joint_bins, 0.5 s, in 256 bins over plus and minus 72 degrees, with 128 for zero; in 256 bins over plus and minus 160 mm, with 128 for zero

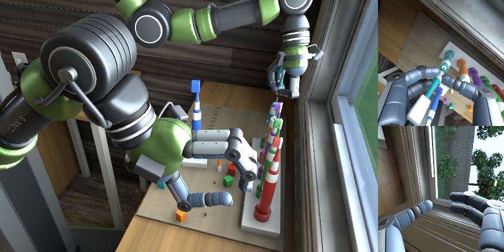R joints 11 -11 141 -1 -105 -3, 501 -299 341, 89 -15 -42, 43 -3 90, 29, tips 0 -24 129, 12 23 131, -12 23 131. L joints -4 33 76 25 -96 118, 658 157 225, -7 21 -98, 31 -93 -22, 0, tips 0 8 128, 12 -10 131, -12 -8 130. Torso joints 763. Base. Camera 446 -545 623, -4 80 -60, 100 5 1

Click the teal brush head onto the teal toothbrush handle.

128 128 128 128 128 128 60 128 128 128 128 128 128 128 128 128 127 128 128 126 129 128 0 128 128 128 128 128 128 128 128 128 128 128 128 128
